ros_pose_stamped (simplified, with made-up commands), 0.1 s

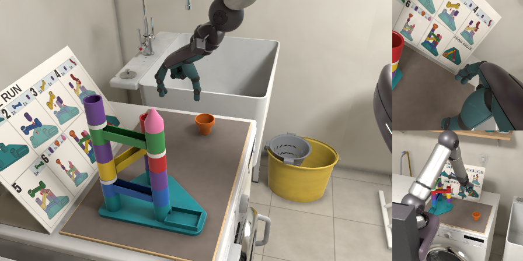R 576 -156 1048, 0 0 -100, 99 -17 0, 76, tips 15 1 124, 23 93 126, 6 92 125, -10 41 66, -21 39 59. Base. Camera 376 647 1505, 16 -81 -57, -98 -18 -2
pose: {position: {x: 0.5756, y: -0.1556, z: 1.0476}, orientation: {x: -0.766, y: -0.643, z: 0.003, w: 0.000}}
gripper: {position: 0.0761}
thumb: {thumb_x: 0.0148, thumb_y: 0.0013, thumb_z: 0.1245}
index: {index_x: 0.0234, index_y: 0.0926, index_z: 0.1257}
middle: {middle_x: 0.0062, middle_y: 0.0923, middle_z: 0.1254}
ring: {ring_x: -0.0102, ring_y: 0.0406, ring_z: 0.0662}
little: {little_x: -0.0212, little_y: 0.0393, little_z: 0.0593}
base: {forward: 0.0000, left: 0.0000, turn_left: 0.000}

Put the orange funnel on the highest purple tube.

pose: {position: {x: 0.5480, y: -0.2126, z: 1.0008}, orientation: {x: -0.766, y: -0.643, z: 0.002, w: 0.000}}
gripper: {position: 0.0763}
thumb: {thumb_x: 0.0149, thumb_y: 0.0014, thumb_z: 0.1245}
index: {index_x: 0.0233, index_y: 0.0925, index_z: 0.1257}
middle: {middle_x: 0.0061, middle_y: 0.0930, middle_z: 0.1252}
ring: {ring_x: -0.0102, ring_y: 0.0407, ring_z: 0.0660}
little: {little_x: -0.0209, little_y: 0.0394, little_z: 0.0593}
